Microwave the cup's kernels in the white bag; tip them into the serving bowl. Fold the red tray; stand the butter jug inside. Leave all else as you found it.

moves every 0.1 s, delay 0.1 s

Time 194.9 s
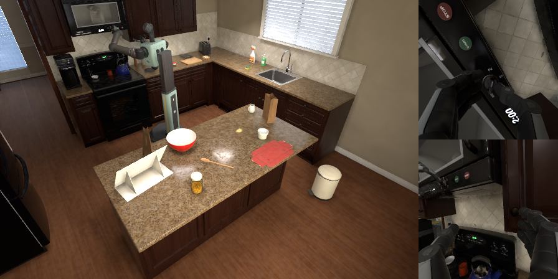C536 R239719999411474537538500593105t500437645i523561647m500561646r477561646e308795999 L173684999440501580454582465019t500519645i523483646m500483646r477482646e212706996

L514499509519500476500t500496500i500505500m500505500r500504500e504521516
L514499508519500476500t500496500m500505500r500504500e504520517
L514499507518500476500t500496500i500503500r500504500
L514498507518500477500m500501500r500501500
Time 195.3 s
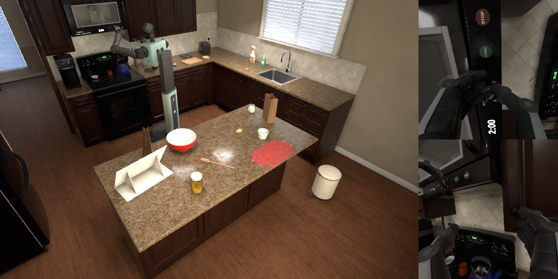C536 R239719999411474537538500593105t500437645i523561647m500561646r477561646e308795999 L179684999440501580493600494007t500514644i523489647m500489646r477488646e213714999

L514498508519499477500t500500501m500501500
L514499510518499477500t500499500r500501500
L514499519515500481500t500496498i500503499m500503499r500503499
L513499525512500486500t500499500i500501500m500499500r500499500e515500526
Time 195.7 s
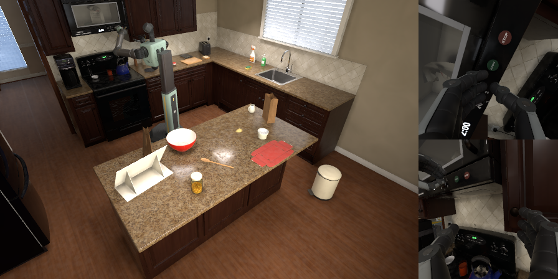C536 R239719999411474537538500593105t500437645i523561647m500561646r477561646e308795999 L185684999440501580528594520004t500512645i523491647m500491646r477489646e217724999

L508499517506500493500i500499500m500499500r500501500e509497516
L504499504502500498500r500500501
L500499497i500499500
hold
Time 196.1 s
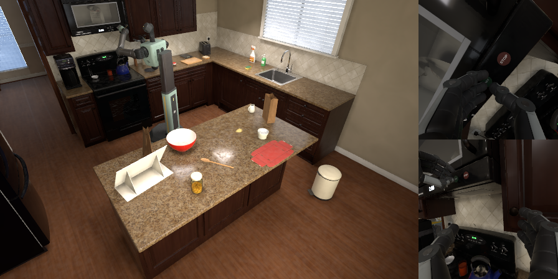C536 R239720999411474537538500593105t500437645i523561647m500561646r477561646e308795999 L188684999440501580541586530003t500511645i523491646m500490646r477490646e221724999

hold
L500498500
L498498502
L496498502500500501500
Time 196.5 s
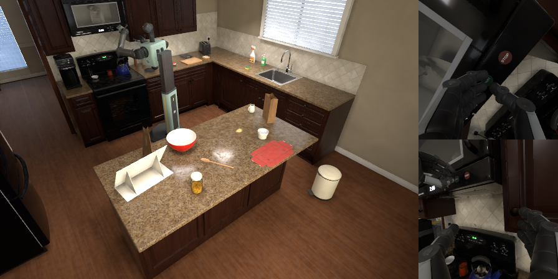C536 R239719999411474537538500593105t500437645i523561647m500561646r477561646e308795999 L188684999440500580541586530003t500511645i523491646m500490646r477490647e221724999

L496498501
L497499500
L497499501
L497499502
